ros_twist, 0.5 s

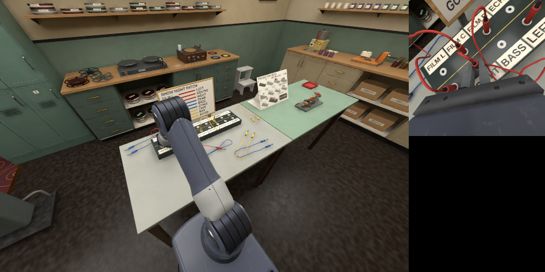R 669 -33 68, 56 -30 -77, -48 -88 0, 13. Base. Head -31 45. Camera 11 111 761, 60 -37 -71, -52 -85 0

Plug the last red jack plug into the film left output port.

twist: {linear: {x: 0.000, y: 0.000, z: 0.001}, angular: {x: 0.00, y: 0.00, z: 0.00}}
gripper: {position: 0.025}
cmd_vel: {linear: {x: 0.000, y: 0.000}, angular: {z: 0.000}}
head: {pan: 0.00, tilt: 0.00}
